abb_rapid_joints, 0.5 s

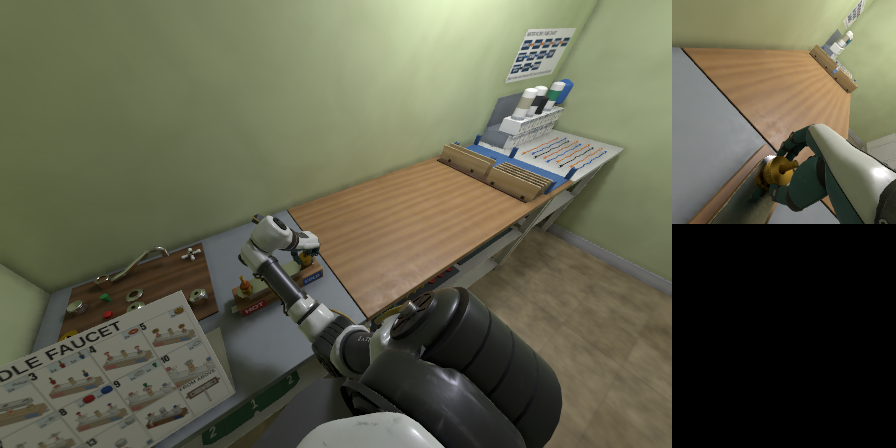R joints 21 4 90 -36 -107 78, 452 -359 100, 1 0 -100, -3 -100 0, 35, tips 13 20 125, 24 71 125, 6 70 125, -10 42 56, -22 42 51. Torso joints 440. Base. Head -48 42. Camera 48 -65 689, 50 -55 -67, -74 -67 0
MoveAbsJ [21.5,3.6,90.2,-35.7,-107.4,78.1], vmax, fine, tool0;
g_MoveTo 35.2;
Set_thumb [13.4,20.2,124.7];
Set_index [23.5,70.7,125.4];
Set_middle [6.0,70.2,124.8];
Set_ring [-10.3,42.3,56.1];
Set_little [-21.9,42.0,51.1];
Set_torso [439.8];
Set_base [0.0,0.0,0.0];
Set_head [-48.0,42.0];

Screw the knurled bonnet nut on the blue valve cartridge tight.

MoveAbsJ [15.4,5.9,99.7,-28.8,-98.2,59.7], vmax, fine, tool0;
g_MoveTo 48.6;
Set_thumb [14.9,14.7,124.7];
Set_index [23.2,78.4,125.4];
Set_middle [6.0,77.2,124.8];
Set_ring [-10.3,40.3,62.1];
Set_little [-21.4,40.4,55.2];
Set_base [0.0,-0.1,0.0];
Set_head [-47.8,42.0];
